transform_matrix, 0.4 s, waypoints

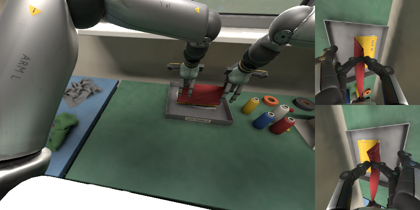R 633 -249 1010, 41 0 -91, -91 0 -41, 0, tips 0 -1 143, 23 78 145, 0 15 144, -23 78 145. L 636 -50 1010, 41 0 -91, 91 1 41, 0, tips 0 -1 143, 23 -77 145, 0 -16 145, -23 -77 145. Base. Camera 133 11 1373, 65 11 -75, 16 -99 0
right matrix: 0.005 -0.912 0.411 0.633 -1.000 -0.004 0.003 -0.249 -0.001 -0.411 -0.912 1.010; gripper: 0.000; thumb: 0.000 -0.001 0.143; index: 0.023 0.078 0.145; middle: 0.000 0.015 0.144; ring: -0.023 0.078 0.145
left matrix: -0.011 0.914 0.406 0.636 1.000 0.011 0.002 -0.050 -0.003 0.406 -0.914 1.010; gripper: 0.000; thumb: 0.000 -0.001 0.143; index: 0.023 -0.077 0.145; middle: 0.000 -0.016 0.145; ring: -0.023 -0.077 0.145
base: 0.000 0.000 0.000

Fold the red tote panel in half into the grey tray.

right matrix: -0.003 -0.878 0.480 0.690 -1.000 0.002 -0.002 -0.251 0.000 -0.480 -0.878 1.005; thumb: 0.000 0.017 0.132; middle: 0.000 -0.013 0.130
left matrix: -0.010 0.876 0.482 0.693 1.000 0.009 0.003 -0.052 -0.002 0.482 -0.876 1.004; thumb: 0.000 -0.020 0.131; middle: 0.000 0.013 0.130; ring: -0.023 -0.078 0.145
